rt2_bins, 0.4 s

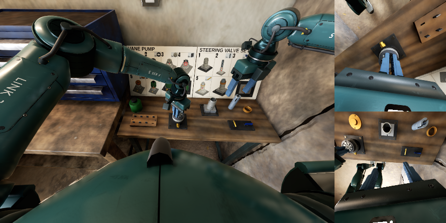R 430 -295 244, -1 1 -100, 21 -98 -1, 70. L 451 -64 85, 0 0 -100, 76 64 0, 8. Base. Head -3 51. Camera 105 -4 531, 63 -3 -78, -5 -100 0

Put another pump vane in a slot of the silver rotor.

0 128 128 128 128 128 128 93 131 139 145 128 128 109 228 128 128 128 128 128
